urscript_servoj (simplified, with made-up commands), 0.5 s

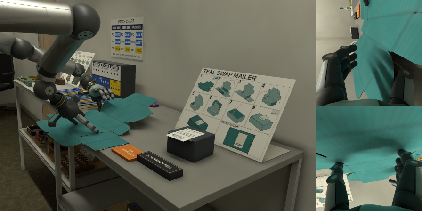R joints 93 12 -124 115 -58 -57 98, 537 -23 24, 71 11 -70, -5 99 10, 126, tips 0 -77 145, 23 74 146, 0 74 147, -23 74 147. L joints 73 24 -99 35 -30 68 39, 698 101 66, 1 -94 -35, 3 35 -94, 61, tips 0 41 145, 23 -38 147, 0 -38 147, -23 -38 147. Torso joints 751. Base. Camera 82 -1060 367, 61 76 -22, 78 -62 4
right: servoj([1.6234, 0.2074, -2.1697, 2.0005, -1.0088, -0.9904, 1.7152])
right: rq_move(0)
right: set_thumb([0.000, -0.077, 0.145])
right: set_index([0.023, 0.074, 0.146])
right: set_middle([0.000, 0.074, 0.147])
right: set_ring([-0.023, 0.074, 0.147])
left: servoj([1.2692, 0.4190, -1.7273, 0.6162, -0.5236, 1.1934, 0.6747])
left: rq_move(132)
left: set_thumb([0.000, 0.041, 0.145])
left: set_index([0.023, -0.038, 0.147])
left: set_middle([0.000, -0.038, 0.147])
left: set_ring([-0.023, -0.038, 0.147])
set_torso([0.751])
set_base([0.000, 0.000, 0.0000])

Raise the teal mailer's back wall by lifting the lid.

right: servoj([1.6120, 0.2149, -2.2005, 1.9839, -0.9265, -0.9888, 1.6558])
right: set_thumb([0.000, -0.075, 0.146])
right: set_index([0.023, 0.074, 0.147])
left: servoj([1.2558, 0.7568, -1.5692, 1.2364, -0.4828, 0.8458, 0.4511])
left: rq_move(141)
left: set_thumb([0.000, 0.036, 0.145])
set_torso([0.750])
set_base([0.000, 0.000, 0.0003])
